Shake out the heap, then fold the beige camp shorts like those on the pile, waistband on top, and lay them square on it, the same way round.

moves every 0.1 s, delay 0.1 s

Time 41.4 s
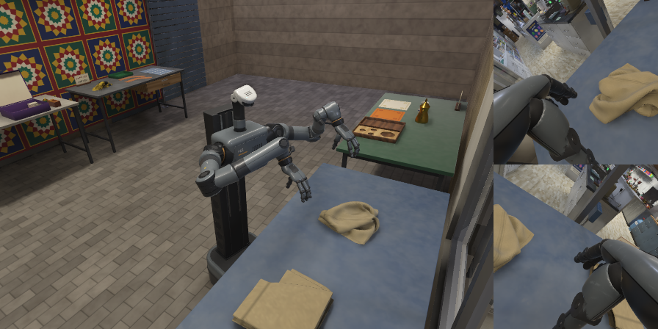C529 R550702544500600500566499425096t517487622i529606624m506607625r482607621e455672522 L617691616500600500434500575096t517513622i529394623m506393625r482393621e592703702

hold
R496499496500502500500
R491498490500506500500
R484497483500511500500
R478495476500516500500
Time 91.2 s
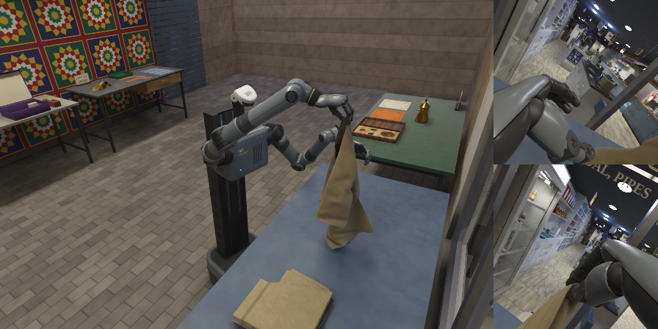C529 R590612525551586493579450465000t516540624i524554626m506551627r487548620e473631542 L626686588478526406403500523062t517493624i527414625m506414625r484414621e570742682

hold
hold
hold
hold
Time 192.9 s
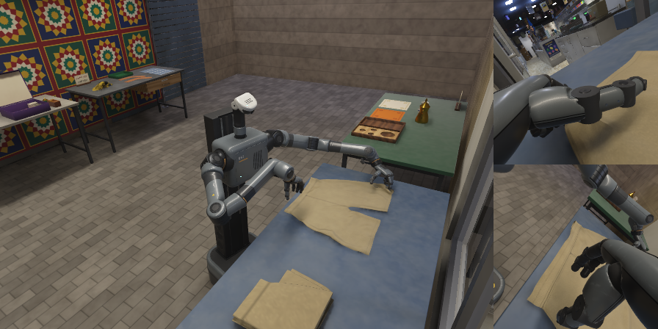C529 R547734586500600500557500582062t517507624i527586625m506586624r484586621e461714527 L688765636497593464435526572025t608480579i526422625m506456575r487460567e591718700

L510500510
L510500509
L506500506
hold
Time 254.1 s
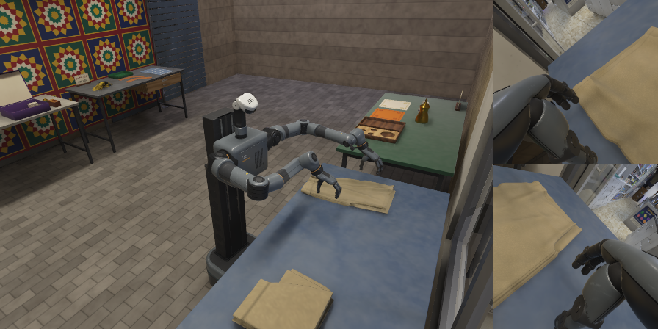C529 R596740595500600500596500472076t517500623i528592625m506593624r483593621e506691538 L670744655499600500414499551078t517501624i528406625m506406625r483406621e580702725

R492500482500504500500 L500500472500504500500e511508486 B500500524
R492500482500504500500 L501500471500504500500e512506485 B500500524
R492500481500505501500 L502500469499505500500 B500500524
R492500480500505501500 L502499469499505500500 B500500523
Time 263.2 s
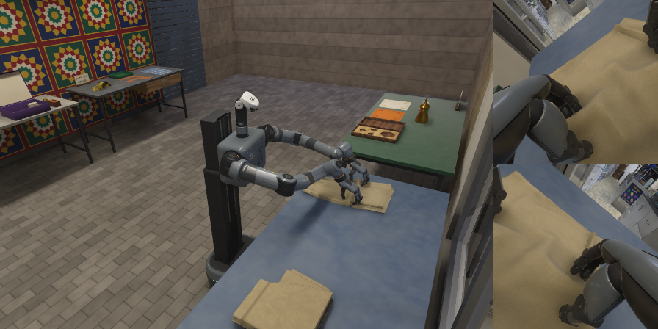C529 R631762609503600504587500451050t516513623i526578625m506583624r485573621e538703561 L653761648499600495413502549044t517487623i526428625m506424624r485427621e571722729

Rt500505500i500495500m500495500r500495500 Lt500494500i500505500m500504500r500506500
Ri500495500r500495500 Li499505500m500504500r501506500
Rt500505500i500495500m500496500r500495500 Li499506500m500504501r501506500
Ri499495500m500496501r500495500 Lt500494500i499506499m500504500r501506500
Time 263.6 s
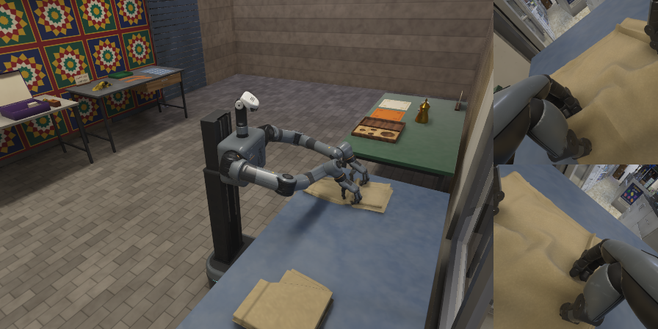C529 R631762609503600504587500451043t516516624i526573625m506579624r486567621e538703561 L653761648499600495413502549036t516484623i525433625m506428624r486434621e571722729

Rt501505500i499494500m500496501r500495500 Li499506499m500505500r501506500
Rt501505500i499494500m500496500r500495500 Lt500494500i499506500m500505500r501506500
Rt500505500i499494500m500495500r500495500 Lt500494500m500505500r501506500
Rt500506500i499493500m500495500r500495500 Lt500494500i500505500m500505500r501506500
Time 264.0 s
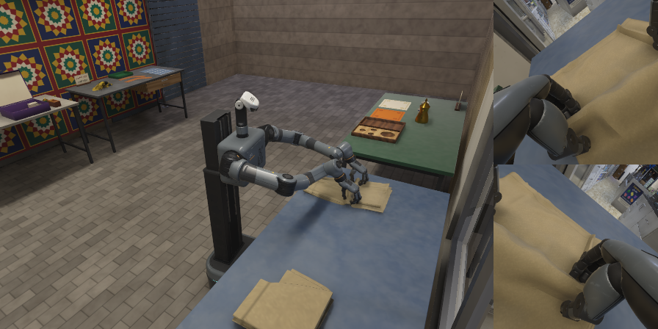C529 R631762609503600504587500451035t517519624i525567625m506574624r486561621e538703561 L653761648499600495413502549027t516480624i525439625m506433625r486441621e571722729

Rt500506500i499493499m500495500r500495500 Lt500494500i499506500m500505500r501506499
Rt500506500i499493499m500495500r500495500 Lt500493500i499506500m500505500r501506499
Rt500507499i499493499m500495500r500495500 Lt500493500i499506500m500505500r501506500
Rt500507500r500495500 Lt500492500i499507499m500506500
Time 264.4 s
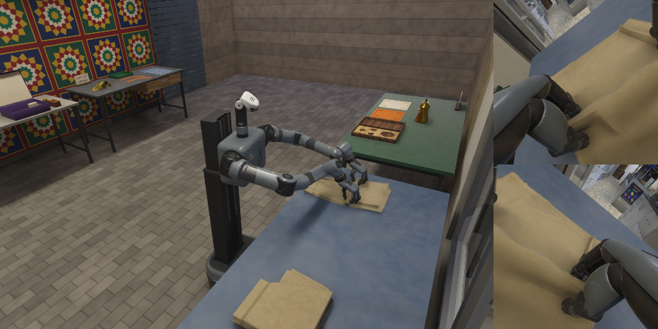C529 R631762609503600505587500451026t516523624i525561625m506569624r487556621e538703561 L653761648500600495413502549017t516476624i524445625m506438625r487448621e571722729

Rt500507500i500495500m500496500r500495500 Lt501492500i499507499m500506500r500504500
Rt500506500i500495500m500496500r500494500 Lt501496499m500506499
Rt500503499i499494500m500496500 Lm500506499
Ri499493499m500496500 L501505500i500502500m500506500
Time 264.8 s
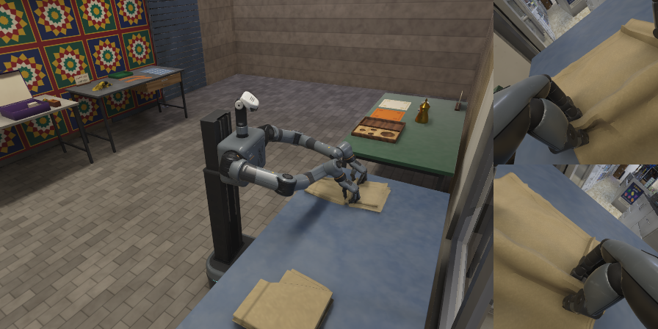C529 R631762609502600505587500451017t516526624i524556625m506564624r487550622e538703561 L653761648500600495413502549010t516474625i524450625m506444625r487451621e571722729

Ri499493499m500496500 Lm500505500
Ri499493498m500495500 Lm500506500
Rm500495500 Lt501489498i500504498m500502498
Ri500496499m500495500 Lt502476493i499512495m500506496
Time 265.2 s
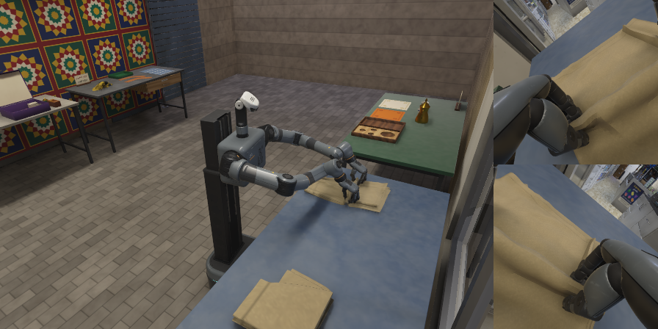C529 R631762609502600505587500451014t516525624i524550625m506560625r487549621e538703561 L653761648500600495413502549009t517475624i524449625m506449625r487452621e571722729

Rm500495500 Lt504464486i498519491m500509494
Rm500495500 Lt505461484i498521490m500510495
Rm500494500 Lt505463484
Rt501512498i500495498m500497498 Lt505463484i498522489m500511495
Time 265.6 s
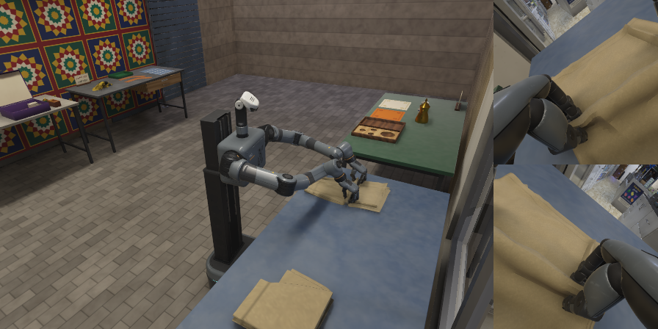C529 R631762609503600505587500451012t516525624i524550625m506556625r487548621e538703561 L653761648499600495413502549004t516470623i524450625m506449624r487452621e571722729

Rt503526493i499488495m500494497 Lt505462483i498523488m500512494
Rt505538486i498481491m500491495
Rt505539483i498479489m500491495 Lm500512494
Rt505538483i498478488m500491495
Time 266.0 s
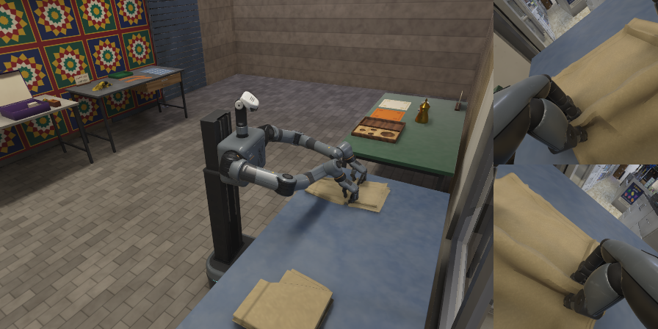C529 R631762609502600505587500451006t516528624i524549624m506553624r487549622e538703561 L653761648500600495413502549004t516470624i524450625m506449625r487451621e571722729

Rt505539483m500490496
Ri498478489
hold
Rm500490495
Rt506539483m500489495
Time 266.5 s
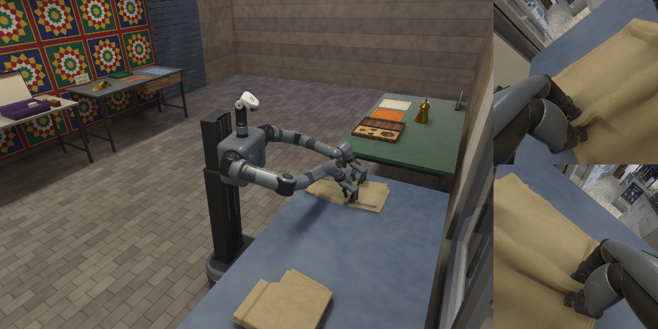C529 R631762609502600505587500451005t516529624i524549624m506553624r487549622e538703561 L653761648500600495413502549004t516470624i524450625m506449625r487451621e571722729

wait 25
R501502499 L500502500
R501499499e500494499 L500499500
R501495500e500493499 L501495500
R500491500 L500492500t505462483
R500488500 L500488500
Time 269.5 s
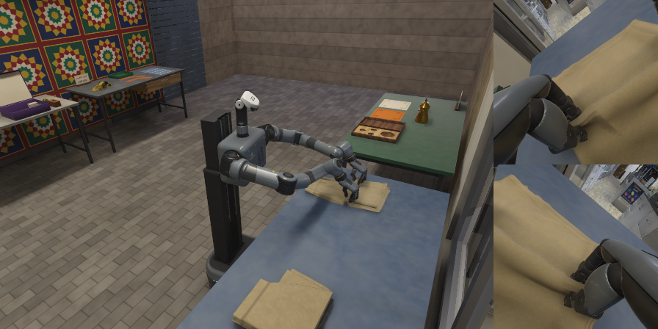C529 R631760609502600505587501451005t516529624i524549624m506552624r487549622e538701561 L653760648499600495413501549003t516470624i524450625m506449625r487451621e571721729

R500485499 L500484500
R500483500 L500482500
R500482500 L500482500
R500482500 L500482500
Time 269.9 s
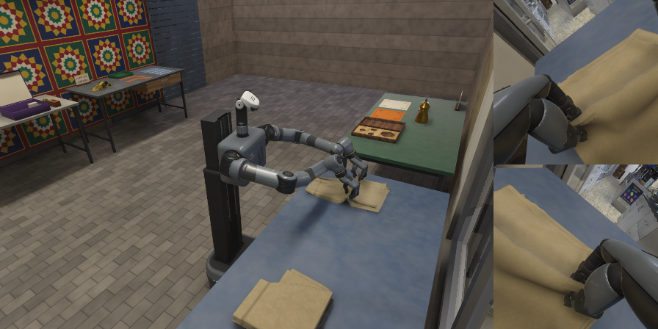C529 R631753609502600505587500451005t516530624i524549625m506552624r487549622e538698560 L653752648499600495413502549003t516469624i524450625m506449625r487451621e572718729

R499483500 L500483500
R499486500 L499486500
R500490500 L499490500
R500494500 L500494500
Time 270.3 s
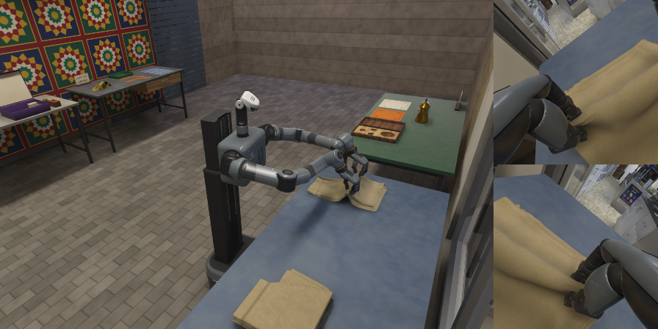C529 R631748609502600505587500451005t516530624i524549625m506552624r487549622e538696559 L653747648499600495413502549003t516469624i524449625m506449625r487451621e573716729

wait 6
R499499500
hold
hold
hold
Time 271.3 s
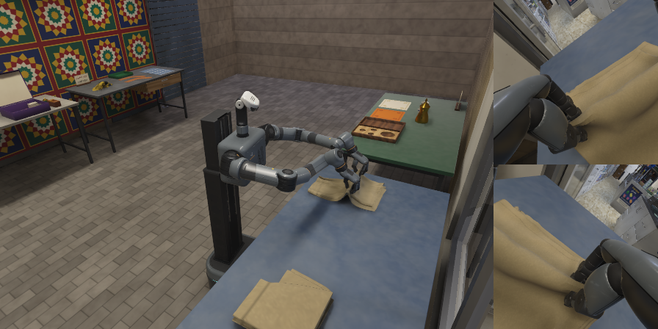C529 R631746609502600505587500450005t516530624i524549625m506552624r487549622e538696559 L653746648499600495413502549003t516469624i524449625m506449625r487451621e573716729

R500499500 L500499500e500496501
R500496500 L500496500e500494501
R500492500e500490499 L500491500e500491501
R500487500e500485499 L499487500e500487500
R499483500e500482499 L499483500e500483500
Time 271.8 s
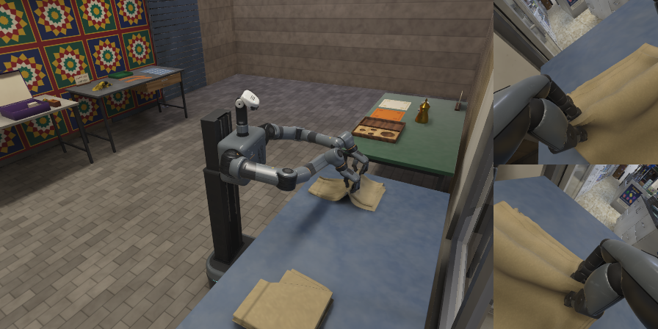C529 R631745609502600505587500450005t516530624i524549625m506552624r487549622e538694559 L653744648499600495413502549003t516469624i524449625m506449625r487451621e574713730

R499480500e500481499 L499480500e500481500
R499477499e500480499 L500477500e501479500
R500476499e500479499 L500476500e501479500
R500479500e500481500 L500479500e500481500
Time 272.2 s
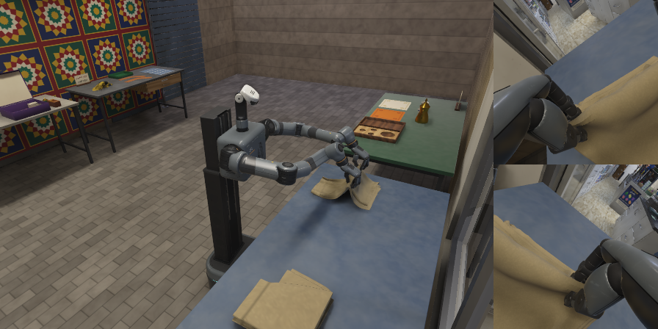C529 R631736609502600505587500450005t516530624i524549625m506552624r487549622e538685559 L653736648499600495413502549003t516469624i524449625m506449625r487451621e574705730

R500480500e500481500 L500480500e500481500
R500480501e500481500 L500480500e500481500
R500481500e500481500 L499481500e500481500
R499482500e500481499 L499481500e500482500
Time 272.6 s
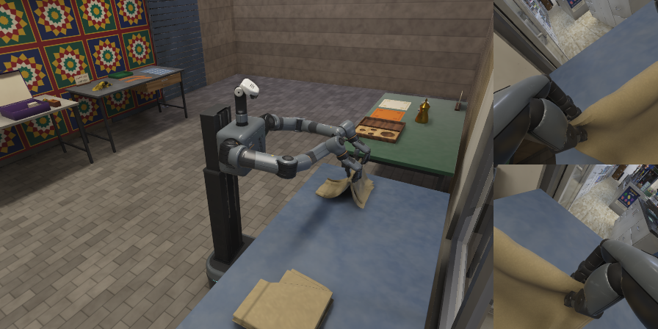C529 R631726609502600505587500450005t516530624i524549625m506552624r487549622e538675559 L653726648499600495413502549003t516469624i524449625m506449625r487451621e574695730

R499482500e500483499 L499482500e500483500
R500483500e500484500 L500483500e500483499
R500481500e500481500 L500481500e500481499
R499480500e500479499 L500480500e500479500
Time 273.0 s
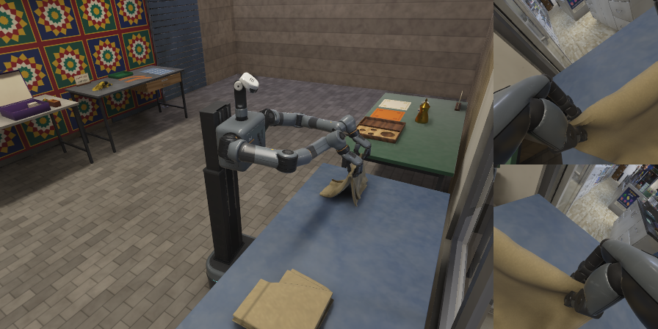C529 R631720609502600505587500450005t516530624i524549625m506552624r487549622e538669559 L653719648499600495413502549003t516469624i524449625m506449625r487451621e574689730

R499479500e500480499 L499480500e500480500
R499480500e500481500 L499480500e500481500
R500480500e500481500 L500480500e500481500
R500480500e500481500 L500480500e500480500
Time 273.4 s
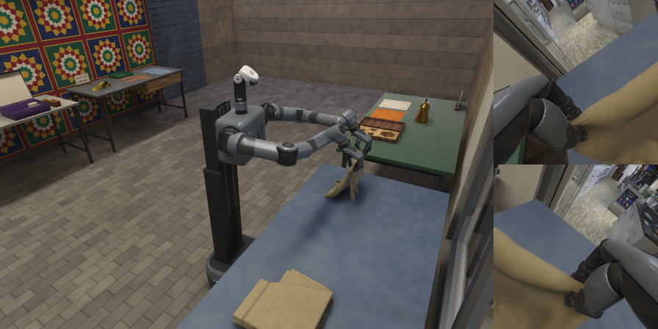C529 R631711609502600505587500450005t516530624i524549625m506552624r487549622e538661559 L653711648499600495413502549003t516469624i524449625m506449625r487451621e574681730

R500480500e500480500 L500480500e500480500
R499480500e500480499 L499480500e500480500
R499481500e500481499 L499480500e500481500
R499481500e500481499 L499481500e500482500
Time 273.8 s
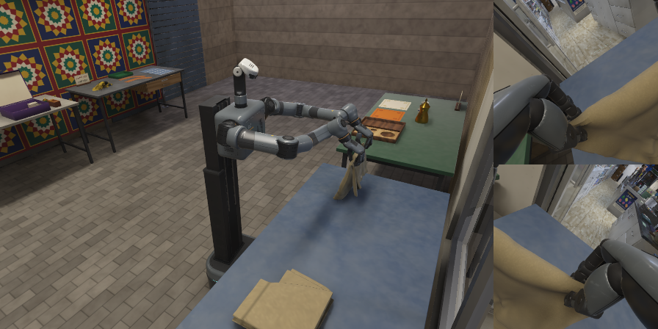C529 R631703609502600505587500450005t516530624i524549625m506552624r487549622e538652559 L653703648499600495413502549003t516469624i524449625m506449625r487451621e574672730

R500481500e500482500 L500481500e500482500
R500480500e500482500 L500481500e500481500
R500481500e500481500 L500481500e500481500
R499480500e500481499 L499480500e500481500
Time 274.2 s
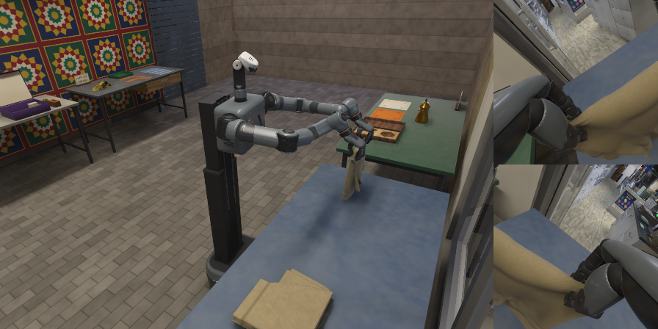C529 R631694609502600505587500450005t516530624i524549625m506552624r487549622e538642559 L654694648499600495413502549003t516469624i524449625m506449625r487451621e574662730

R499481500e500482499 L499481500e500482500
R499482500e500483499 L499482500e500483500
R500482500e500483499 L499482500e500483499
R500481500e500481499 L500481500e500481499
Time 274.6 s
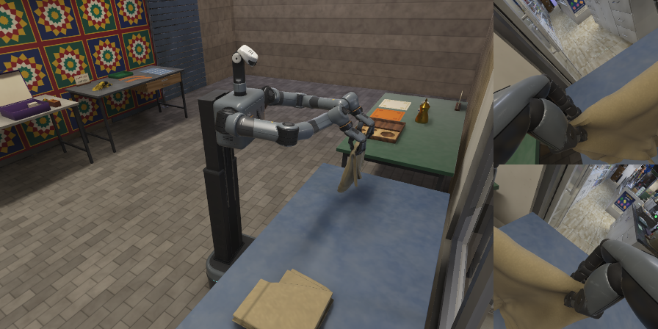C529 R631686609502600505587500450005t516530624i524549625m506552624r487549622e538635559 L653686648499600495413502549003t516469624i524449625m506449625r487451621e574655730

R499480500e500480499 L500479500e500480500
R499481500e500481499 L499481500e500481500
R499481499e500482499 L499481500e500481500
R500481500e500481500 L499482500e500481500
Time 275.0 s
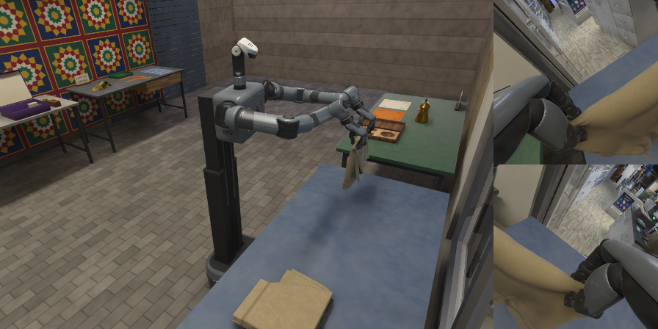C529 R631678609502600505587500450005t516530624i524549625m506552624r487549622e538627559 L653678648499600495413502549003t516469624i524449625m506449625r487451621e574646730

R500483500e500482500 L500483500e500482500
R499487500e500484500 L500487500e499484500
R499492500e499490499 L499492500e499490499
L499496500
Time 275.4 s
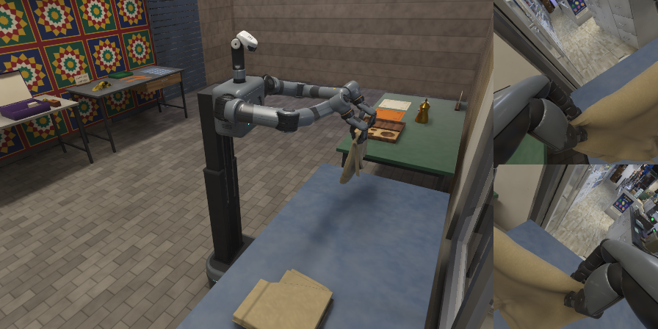C529 R631672609502600505587500450005t516530624i524549625m506552624r487549622e538621559 L654672648499600495413502549003t516469624i524449625m506449625r487451621e574641730

hold
hold
hold
hold
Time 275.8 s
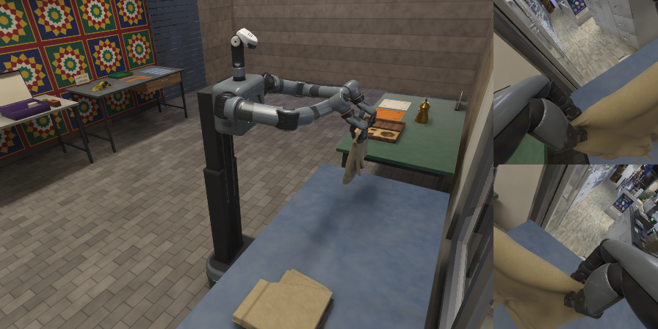C529 R631672609502600505587500450005t516530624i524549625m506552624r487549622e538620559 L653671648499600495413502549003t516469624i524449625m506449625r487451621e573640729

hold
hold
hold
hold
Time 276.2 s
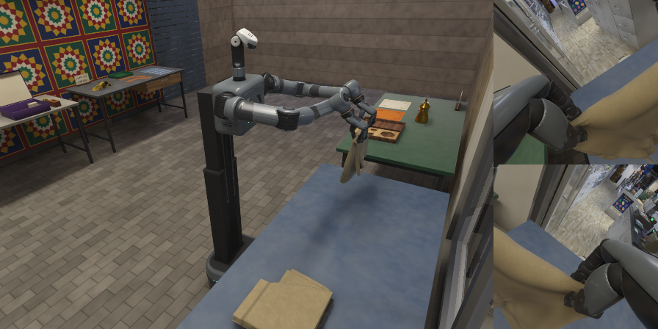C529 R631672609502600505587500450005t516530624i524549625m506552624r487549622e538620559 L653671648499600495413502549003t516469624i524449625m506449625r487451621e573640730

hold
hold
hold
hold
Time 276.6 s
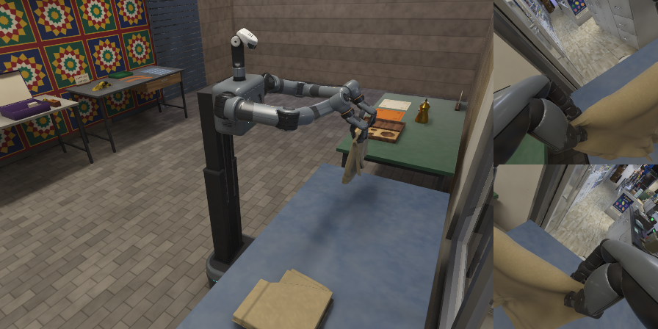C529 R631672609502600505587500450005t516530624i524549625m506552624r487549622e538620559 L653671648499600495413502549003t516469624i524449625m506449625r487451621e574640729

hold
hold
hold
hold
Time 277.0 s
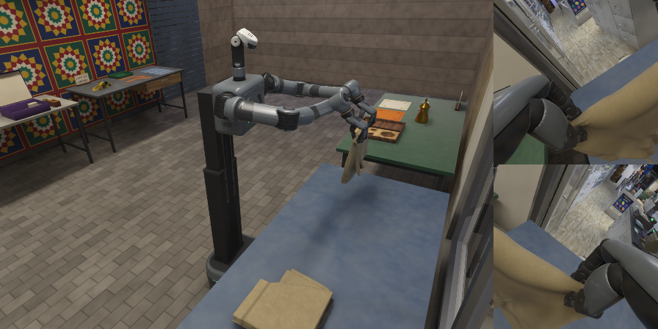C529 R631672609502600505587500450005t516530624i524549625m506552624r487549622e538620559 L653671648499600495413502549003t516469624i524449625m506449625r487451621e573640730

hold
hold
hold
hold
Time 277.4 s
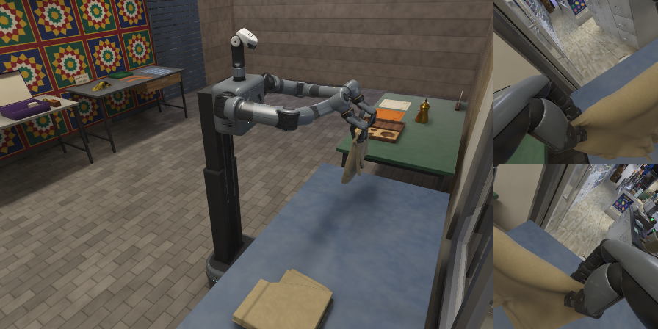C529 R631672609502600505587500450005t516530624i524549625m506552624r487549622e538620559 L653671648499600495413502549003t516469624i524449625m506449625r487451621e574640729

hold
hold
hold
hold
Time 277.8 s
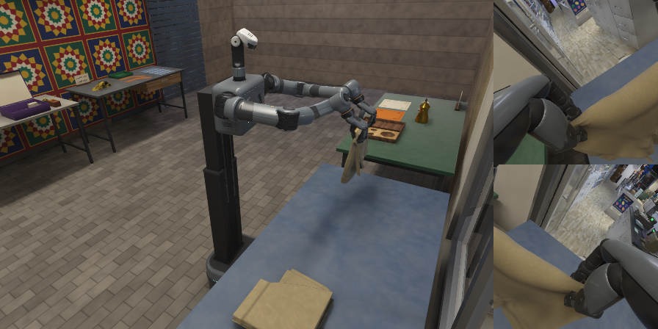C529 R631672609502600505587500450005t516530624i524549625m506552624r487549622e538620559 L653671648499600495413502549003t516469624i524449625m506449625r487451621e574640729

hold
hold
hold
R499499499 L498500499
R494500497501499501500 L494500497501500501500
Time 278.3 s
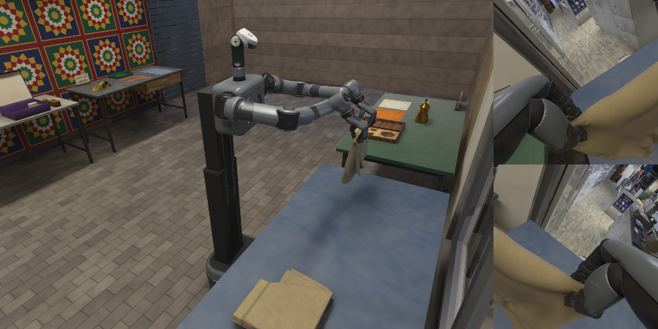C529 R631672609502600505587500450004t516530624i524549625m506552624r487549622e538620559 L653671648499600495413502549003t516469624i524449625m506449625r487451621e573640730

R488501494501499502500 L488501495501500502500
R481502491501499503500 L481502491501500503500
R476503489502500504500 L475504489502499504500
R474504488503499504500 L473504488503499504500
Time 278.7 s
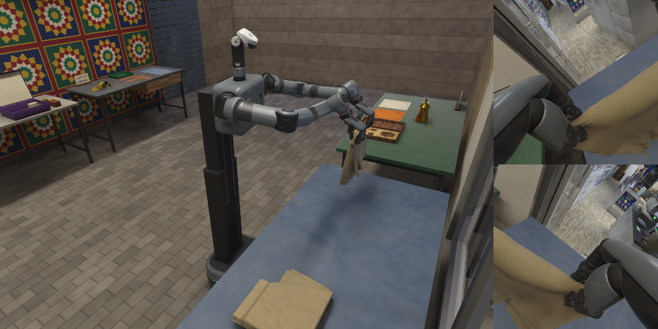C529 R625673606499600506587504452005t516530624i524549625m506552624r487549622e535621553 L647672645496600497413498549003t516469624i524449625m506449625r487451621e573641730

R474504487502499505500 L473504488503500505500
R474505488502499505500 L473505488502500505500t505462483
R475505488502499505500e486498480 L473505488502499505500
R475504488502499505500 L473505489502499505500
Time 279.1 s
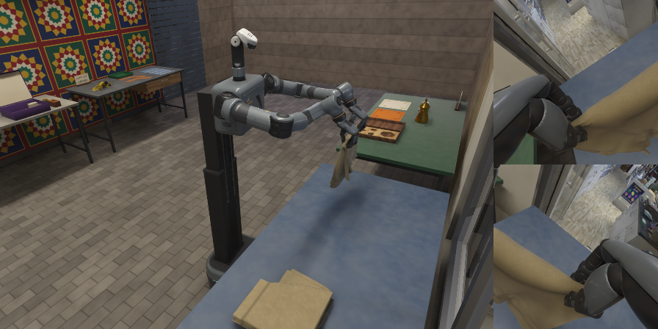C529 R614675601493599510587511453004t516530624i524549625m506552624r487549622e528622543 L636675641490599501412491547003t516469624i524450625m506449625r487451621e573642729

R474503488502499505500 L473504488502500505500m500512493
R474504488503499505500 L474504488503500505500
R474505487503499505500 L474504488503500505500
R475505488502499505500 L473505488502499505500m500512494
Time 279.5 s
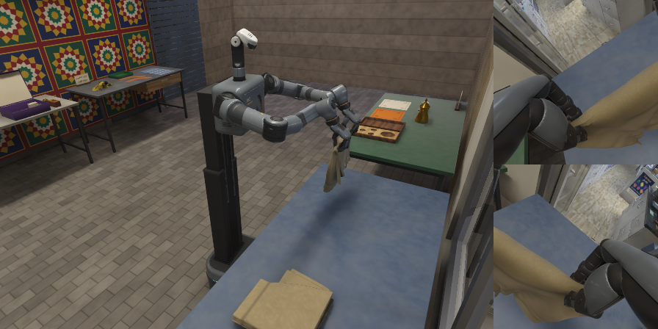C529 R603677596486598514587519454004t516530624i524549625m506552624r487549622e521623536 L624677636483598504413483546003t516470624i524450625m506449625r487451621e574644727

R475505488502500505500 L473505488502499505500
R475504488502500505500 L474504489502500505500
R474504488502499505500 L474505489502500505500
R474504488502499505500 L473505488503499505500
